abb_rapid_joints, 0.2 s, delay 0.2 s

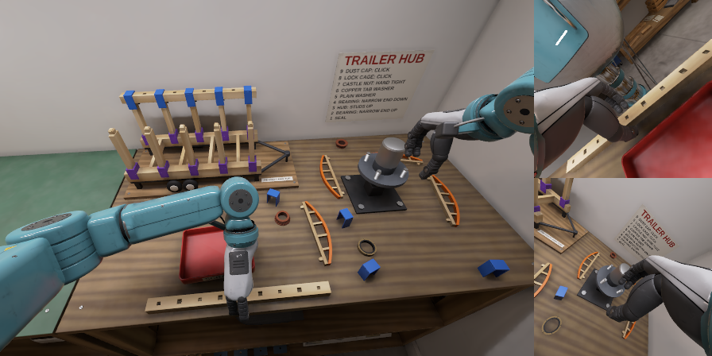R joints 53 47 -28 117 47 -99 38, 502 -281 241, 0 0 -100, 100 0 0, 50, tips 15 14 124, 21 79 126, 4 79 125. L joints 58 21 -76 95 92 -99 -99, 302 72 28, 0 0 -100, 99 14 0, 40, tips 15 -19 124, 21 -74 126, 4 -74 125. Torso joints 363. Base. Head 3 46. Camera 130 4 560, 70 4 -72, 5 -100 0
T_ROB_R: MoveAbsJ [52.9,46.8,-27.5,117.0,46.8,-99.4,38.4], vmax, fine, tool0;
T_ROB_R: g_MoveTo 49.8;
T_ROB_R: Set_thumb [15.3,14.4,124.3];
T_ROB_R: Set_index [21.2,79.2,125.6];
T_ROB_R: Set_middle [4.5,79.3,124.9];
T_ROB_L: MoveAbsJ [57.9,21.2,-76.4,95.3,92.2,-98.8,-98.8], vmax, fine, tool0;
T_ROB_L: g_MoveTo 40.1;
T_ROB_L: Set_thumb [15.4,-18.7,124.3];
T_ROB_L: Set_index [21.0,-73.7,125.6];
T_ROB_L: Set_middle [4.3,-73.9,125.2];
Set_torso [362.7];
Set_base [0.0,0.0,0.0];
Set_head [2.9,45.8];

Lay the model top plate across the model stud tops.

T_ROB_R: Set_thumb [15.0,13.7,124.3];
T_ROB_R: Set_middle [4.5,79.2,124.9];
T_ROB_L: MoveAbsJ [56.9,20.9,-77.1,94.0,91.0,-97.9,-100.2], vmax, fine, tool0;
T_ROB_L: g_MoveTo 25.6;
T_ROB_L: Set_thumb [15.5,-25.0,124.3];
T_ROB_L: Set_index [21.0,-63.6,125.6];
T_ROB_L: Set_middle [4.3,-65.5,125.1];
Set_base [0.1,-0.2,0.0];
